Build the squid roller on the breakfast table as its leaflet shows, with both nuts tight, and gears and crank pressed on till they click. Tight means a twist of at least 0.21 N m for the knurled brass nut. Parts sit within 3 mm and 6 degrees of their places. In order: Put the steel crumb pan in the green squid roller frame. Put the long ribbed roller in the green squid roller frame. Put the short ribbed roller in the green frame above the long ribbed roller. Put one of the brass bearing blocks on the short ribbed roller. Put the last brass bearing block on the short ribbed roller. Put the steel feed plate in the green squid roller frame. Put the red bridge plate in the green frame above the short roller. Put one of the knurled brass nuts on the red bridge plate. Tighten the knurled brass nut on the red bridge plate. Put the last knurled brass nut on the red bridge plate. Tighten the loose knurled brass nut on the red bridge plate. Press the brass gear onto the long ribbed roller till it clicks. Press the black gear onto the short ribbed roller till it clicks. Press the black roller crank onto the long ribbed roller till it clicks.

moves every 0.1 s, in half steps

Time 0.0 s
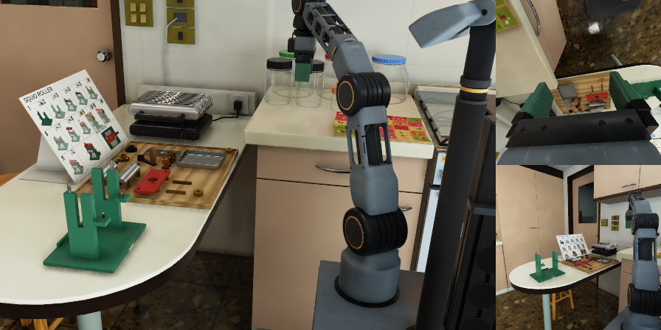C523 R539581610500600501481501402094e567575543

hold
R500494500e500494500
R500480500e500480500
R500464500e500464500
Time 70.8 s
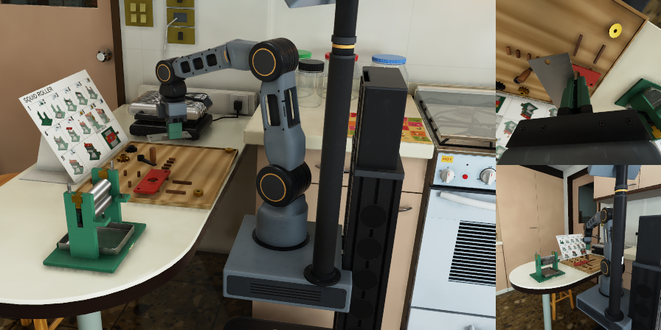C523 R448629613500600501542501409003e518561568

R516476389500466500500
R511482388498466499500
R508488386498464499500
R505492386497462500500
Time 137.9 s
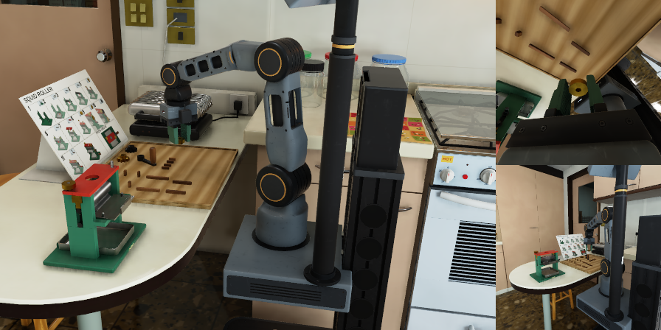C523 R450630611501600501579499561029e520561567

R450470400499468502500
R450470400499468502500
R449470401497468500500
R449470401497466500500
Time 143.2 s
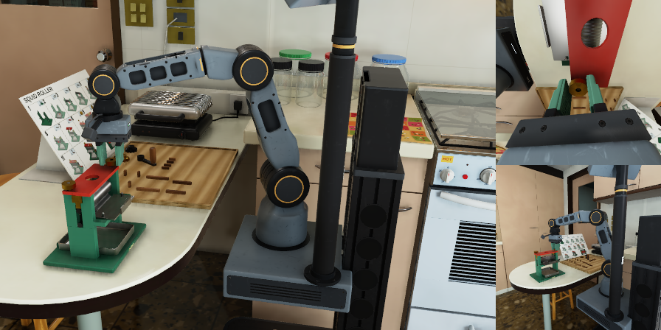C523 R419621544500600499400500508028e502564559

R499500502501608498500
R499502502500610500500
R499502502502602501500
R499500502500564500500
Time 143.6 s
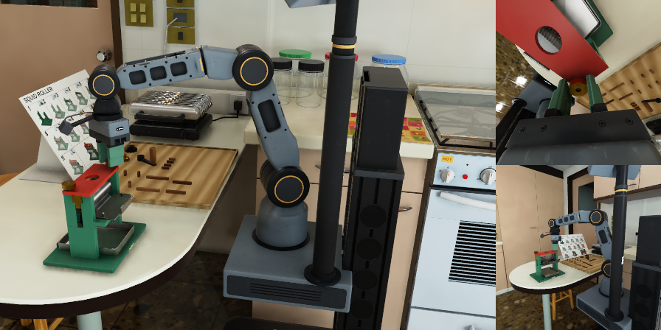C523 R419621544500600499434500575028e502564559

R499500502500524500500
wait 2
R499502502500500500514
R499502502500500500508
hold
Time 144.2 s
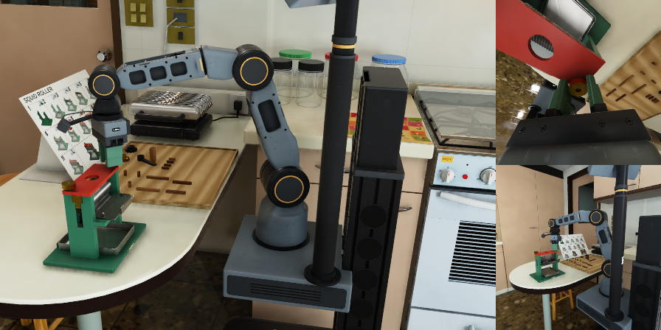C523 R419621544500600499443501582028e502564559

hold
hold
hold
R500498500500492500500
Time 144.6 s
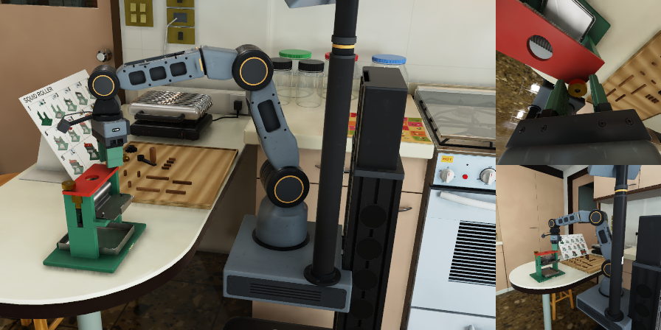C523 R419621544500600499443501582036e502564559

R500498500500456500500
R500500500500416500500
R500502500500396500500
R500500500500392500500
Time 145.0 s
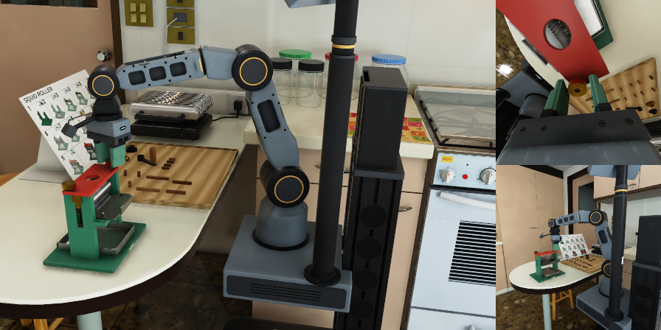C523 R419621544500600499411500545036e502564559

R502500501500390500500
R500500500500390500500
R500500500499392502500
R500500500498394499500
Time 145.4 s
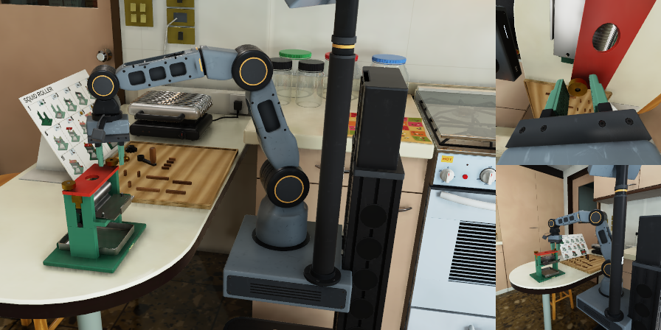C523 R419621544500600500405500468036e502564559

R502500501498392499500
R500500500500390500500
R500500500499392502500
R500500500500392500500
